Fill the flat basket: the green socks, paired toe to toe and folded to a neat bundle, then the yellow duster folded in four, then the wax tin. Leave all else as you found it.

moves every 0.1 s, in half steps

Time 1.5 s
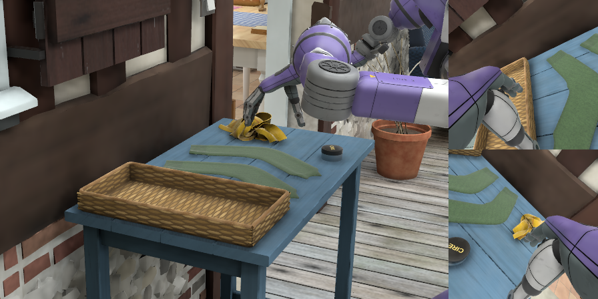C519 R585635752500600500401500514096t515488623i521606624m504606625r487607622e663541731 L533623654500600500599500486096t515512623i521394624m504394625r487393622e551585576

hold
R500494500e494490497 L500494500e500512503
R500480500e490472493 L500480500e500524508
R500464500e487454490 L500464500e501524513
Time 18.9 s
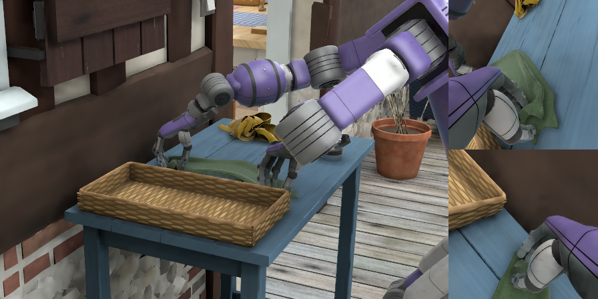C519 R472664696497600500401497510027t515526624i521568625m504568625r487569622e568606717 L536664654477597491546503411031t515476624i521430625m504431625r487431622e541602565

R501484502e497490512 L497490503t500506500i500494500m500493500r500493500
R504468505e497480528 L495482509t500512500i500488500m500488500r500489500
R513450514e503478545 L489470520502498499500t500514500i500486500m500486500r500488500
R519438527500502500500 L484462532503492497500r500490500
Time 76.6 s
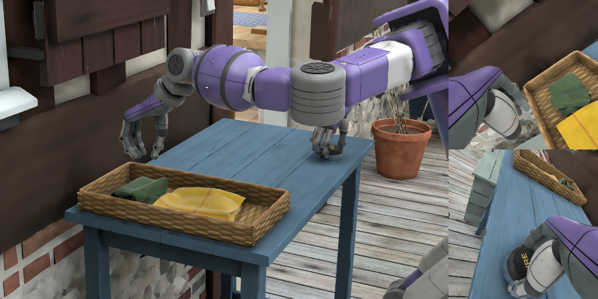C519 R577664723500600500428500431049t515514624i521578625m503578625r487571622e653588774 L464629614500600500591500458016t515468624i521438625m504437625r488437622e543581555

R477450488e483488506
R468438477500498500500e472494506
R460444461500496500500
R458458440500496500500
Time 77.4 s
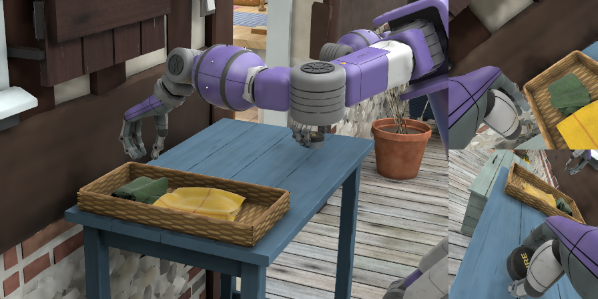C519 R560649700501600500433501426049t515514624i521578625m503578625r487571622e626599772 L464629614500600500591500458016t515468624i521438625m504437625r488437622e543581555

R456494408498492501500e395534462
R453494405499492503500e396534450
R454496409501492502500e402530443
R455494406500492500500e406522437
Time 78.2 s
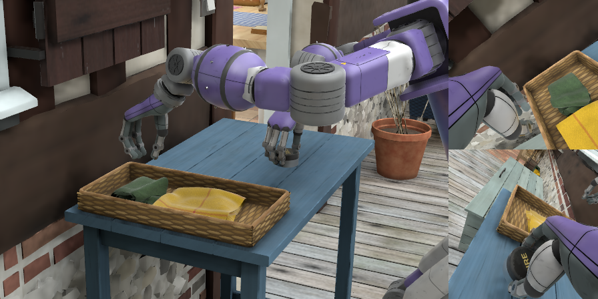C519 R540647659501600500442501419049t515514624i521578625m503578625r487571622e585609746 L464629614500600500591500458016t515468624i521438625m504437625r488437622e543581555

R453496407499492503500e439500418
R455498406498492501500e444496416
R456504408498494501500
R459510413
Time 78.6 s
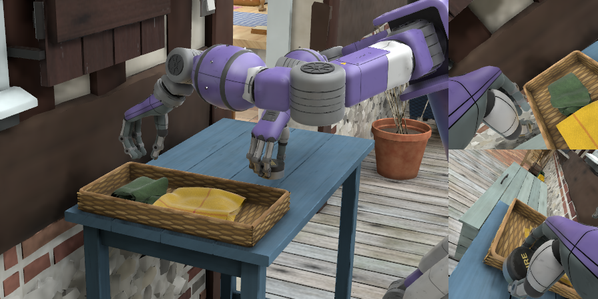C519 R530647639501600500446501416049t515514624i521578625m503578625r487571622e573608727 L464629614500600500591500458016t515468624i521438625m504437625r488437622e543581555

R464520420e466484425
R469532433e474482437
R477544453
R487554475
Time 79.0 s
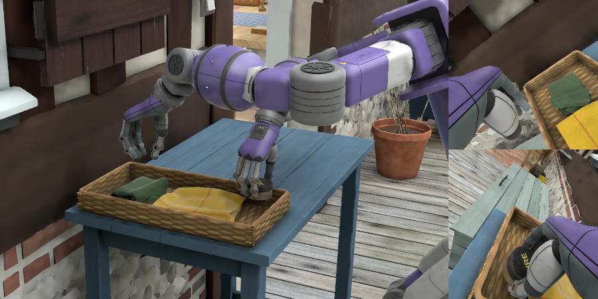C519 R524654624501600500447501415049t515514624i521578625m503578625r487571622e567606712 L464629614500600500591500458016t515468624i521438625m504437625r488437622e543581555

R494554492
R498546501
R501530502
R501516502
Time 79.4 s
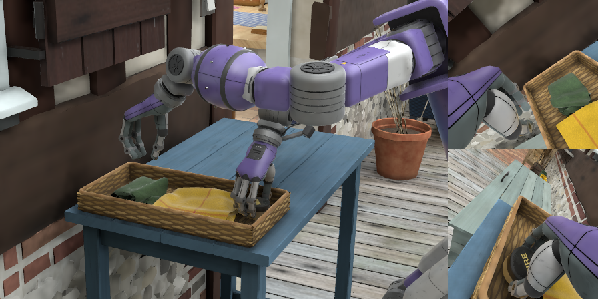C519 R523663623500600500447500415049t515514624i521578625m503578625r487571622e569611710 L464629614500600500591500458016t515468624i521438625m504437625r488437622e543581555

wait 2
Rt500517498i499489499m501494499
Rt500506500i500496500m500498500
Rt500499500i500501500m500501500r500501500
Rt500499500i500501500m500501500r500502500
Rt500498500i500502500m500502500r500503500
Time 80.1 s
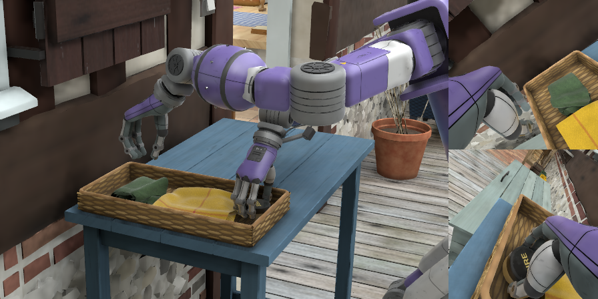C519 R523664623500600500447500415053t515512624i521580625m503579625r487573622e570612710 L464629614500600500591500458016t515468624i521438625m504437625r488437622e543581555

Rt500498500i500502500m500502500r500503500
Rt500495500i500505500m500506500r500507500
Rt500493500i500509500m500509500r500514500
Ri500507500r500514500
Rm501504500
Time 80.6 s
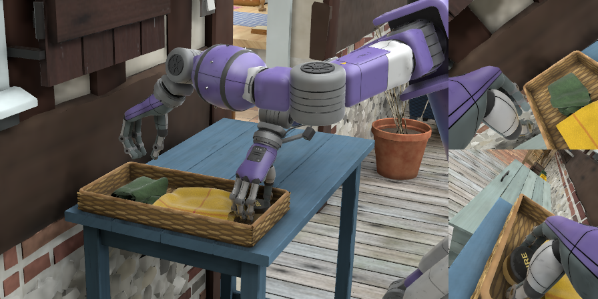C519 R523664623500600500446500416068t515505625i521588626m503588625r487586622e570612710 L464629614500600500591500458016t515468624i521438625m504437625r488437622e543581555

hold
hold
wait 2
R499498498
hold
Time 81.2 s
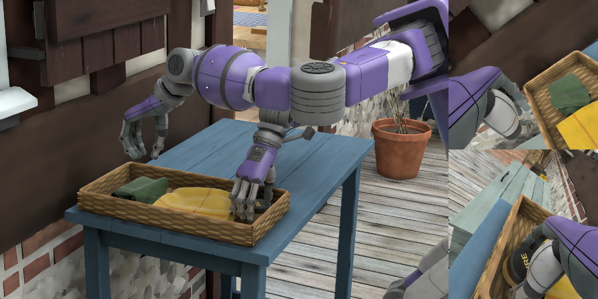C519 R523664622500600500447500415070t515504624i521589625m504589625r487589622e570611710 L464629614500600500591500458016t515468624i521438625m504437625r488437622e543581555

R500496500
R500484500
R499468503
R501448506
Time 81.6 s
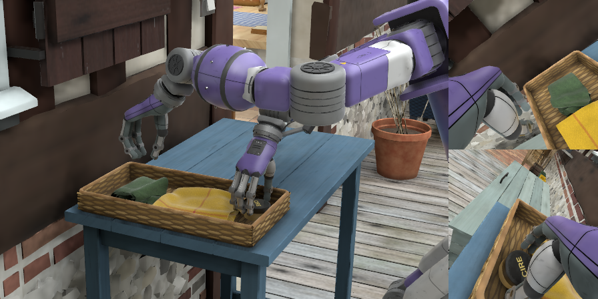C519 R523659623500600500447500416070t515504624i521589625m504589625r487589622e569610710 L464629614500600500591500458016t515468624i521438625m504437625r488437622e543581555

R504432514
R509432533e488458541
R516440554e493454562
R519452571
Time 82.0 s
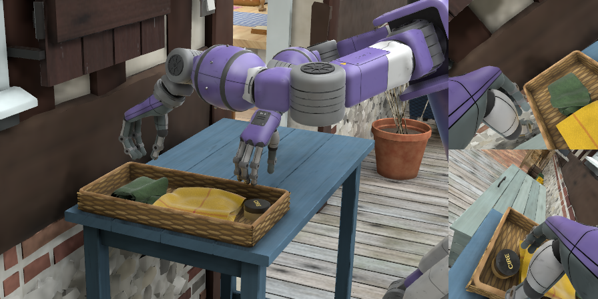C519 R525645632499600500446500416070t515504624i521589625m504589625r487589622e567602719 L464629614500600500591500458016t515468624i521438625m504437625r488437622e543581555

R520458579
R522460582
R520466574
R516474559
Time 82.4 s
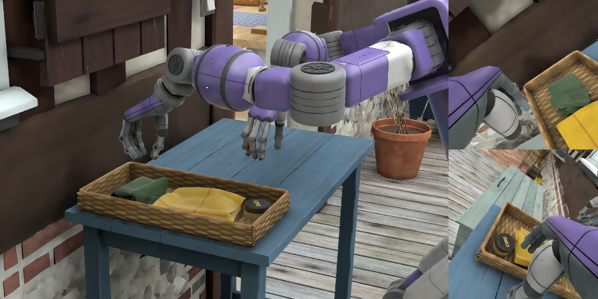C519 R530636648499600500446499416070t515504624i521589625m504589625r487589622e572598735 L464629614500600500591500458016t515468624i521438625m504437625r488437622e543581555

R510484537502498499500
R504492518
R500498504
hold
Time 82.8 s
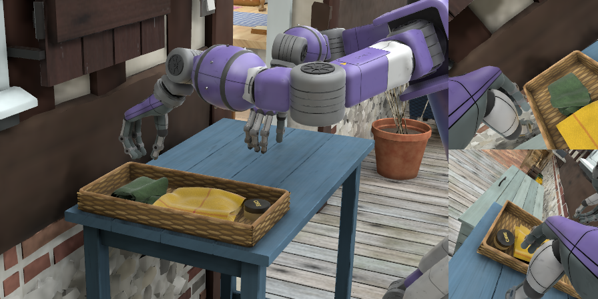C519 R531635652500600500447500415070t515504624i521589625m504589625r487589622e574597740 L464629614500600500591500458016t515468624i521438625m504437625r488437622e543581555

hold
hold
hold
hold
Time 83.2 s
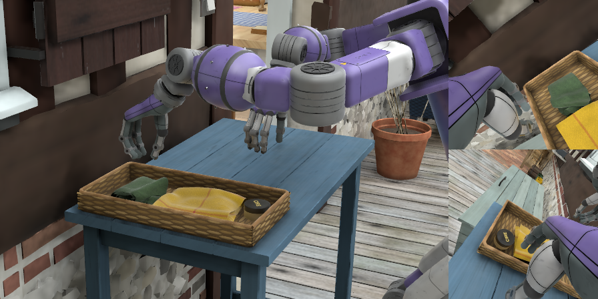C519 R531635652500600500447500415070t515504624i521589625m504589625r487589622e574597740 L464629614500600500591500458016t515468624i521438625m504437625r488437622e543581555

hold
hold
hold
hold
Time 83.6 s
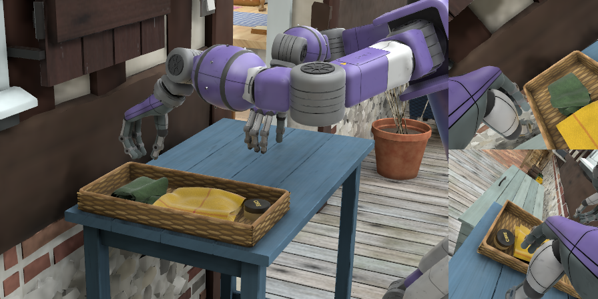C519 R531635652500600500447500415070t515504624i521589625m504589625r487589622e574597740 L464629614500600500591500458016t515468624i521438625m504437625r488437622e543581555

done
